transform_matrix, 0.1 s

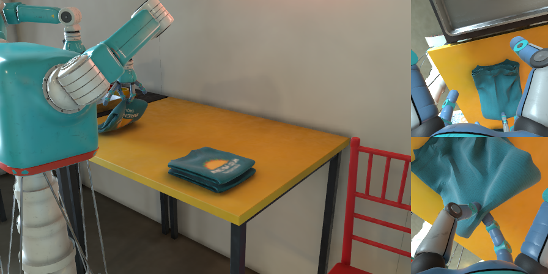R 409 80 125, 0 8 -100, 11 -99 -8, 3, tips 0 -6 123, 96 0 108, 0 10 122, -97 0 108. L 362 334 204, 0 0 -100, 81 59 0, 100, tips 0 57 123, 96 0 108, 0 -56 123, -96 0 108. Base. Camera -440 -1147 534, 67 65 -36, 69 -72 -1
right matrix: 0.994 0.106 0.000 0.409 0.105 -0.991 0.080 0.080 0.008 -0.080 -0.997 0.125; gripper: 0.003; thumb: 0.000 -0.006 0.123; index: 0.096 0.000 0.108; middle: 0.000 0.010 0.122; ring: -0.097 0.000 0.108
left matrix: -0.591 0.807 0.000 0.362 0.807 0.591 0.001 0.334 0.001 0.001 -1.000 0.204; gripper: 0.100; thumb: 0.000 0.057 0.123; index: 0.096 0.000 0.108; middle: 0.000 -0.056 0.123; ring: -0.096 0.000 0.108
base: 0.000 0.000 0.000

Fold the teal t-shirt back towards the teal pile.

right matrix: 0.994 0.105 -0.002 0.408 0.105 -0.992 0.068 0.084 0.005 -0.068 -0.998 0.142; gripper: 0.000; thumb: 0.000 -0.004 0.121; index: 0.097 0.000 0.107; middle: 0.000 0.007 0.120; ring: -0.097 0.000 0.107
left index: 0.096 0.000 0.109; middle: 0.000 -0.057 0.123; ring: -0.096 0.000 0.109
